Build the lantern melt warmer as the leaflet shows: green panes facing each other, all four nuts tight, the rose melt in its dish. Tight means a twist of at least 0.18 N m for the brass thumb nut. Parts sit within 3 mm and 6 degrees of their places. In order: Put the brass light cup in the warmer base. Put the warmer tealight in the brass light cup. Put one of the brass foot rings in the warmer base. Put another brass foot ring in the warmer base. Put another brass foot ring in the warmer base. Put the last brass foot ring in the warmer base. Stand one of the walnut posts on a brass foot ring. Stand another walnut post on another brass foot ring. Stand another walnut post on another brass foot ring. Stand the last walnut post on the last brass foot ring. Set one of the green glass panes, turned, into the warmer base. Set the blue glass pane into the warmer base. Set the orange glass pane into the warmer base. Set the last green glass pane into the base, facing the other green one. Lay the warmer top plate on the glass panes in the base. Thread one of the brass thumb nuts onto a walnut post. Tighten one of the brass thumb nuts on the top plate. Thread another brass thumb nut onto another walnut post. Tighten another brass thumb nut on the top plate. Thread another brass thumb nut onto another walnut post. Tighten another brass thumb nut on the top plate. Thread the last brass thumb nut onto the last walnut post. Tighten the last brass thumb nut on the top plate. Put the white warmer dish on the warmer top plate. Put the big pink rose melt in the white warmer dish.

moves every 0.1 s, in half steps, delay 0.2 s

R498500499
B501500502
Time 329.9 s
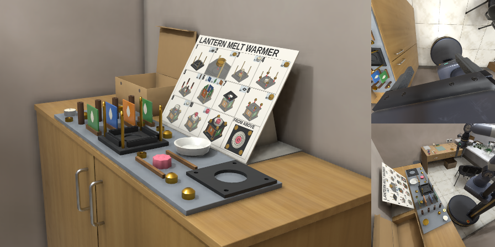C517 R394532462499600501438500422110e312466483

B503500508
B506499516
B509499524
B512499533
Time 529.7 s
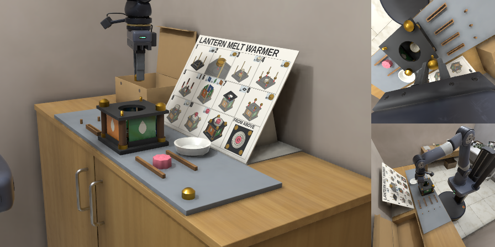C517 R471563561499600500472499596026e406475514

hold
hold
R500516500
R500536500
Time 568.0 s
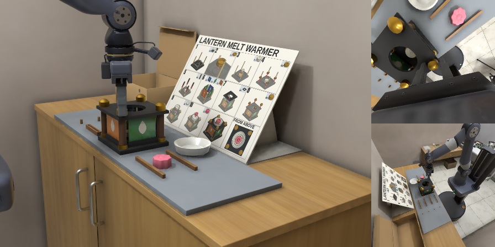C517 R463576524500600500537500407034e397470499

R499500497500386500500
R498498499500386500500
R500498500500384500500
R500500500500384500500
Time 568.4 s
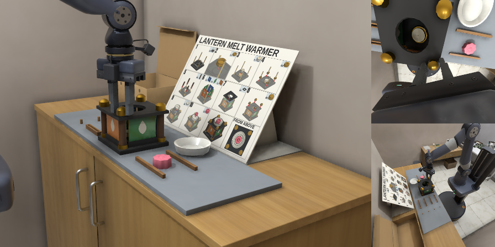C517 R463576524499600500595501468034e397470499

R501500498500384500500
R499500497500384500500
R498500499500384500500
R498500499500384500500
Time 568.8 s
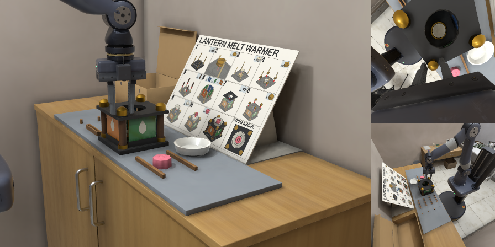C517 R463576524499600500591500542034e397470499

R500498500500388500500
R501498498500410500500
R500500500500436500480
R498500499500464500500
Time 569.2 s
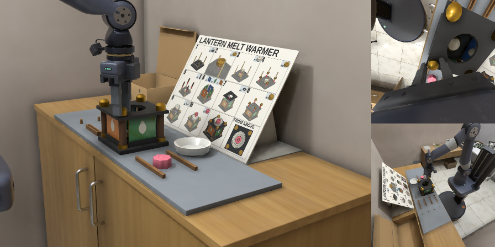C517 R463576524499600500519500598034e397470499

hold
hold
hold
hold
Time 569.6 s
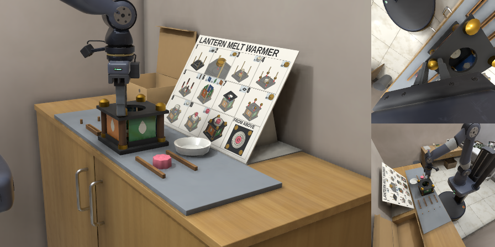C517 R463576524499600500497500600026e397470499

R500500500500524500500
R500500500500552500500
R500500500500580500500
R500500500500602500500
R500500500500612500500
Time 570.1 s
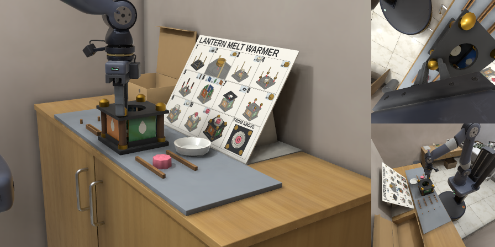C517 R463576524499600500523500597026e397470499

R500500500500616500500
R500500500500614500500
R500500500500616500500
R500500500500614500500
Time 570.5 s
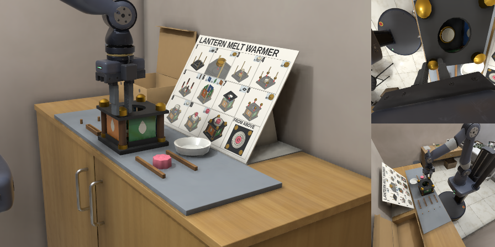C517 R463576524499600500588501547026e397470499

R500500500500616500500
R500500500500614500500
R500500500500616500500
R500500500500616500500
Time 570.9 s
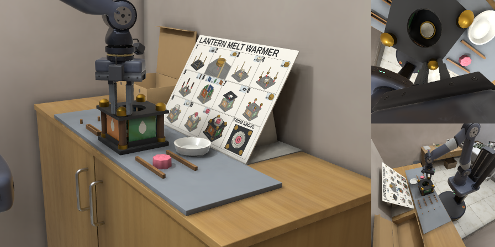C517 R463576524499600500593501464026e397470499

R500500500500616500500
R500500500500616500500
R500500500498616499500
R500500500498616499500
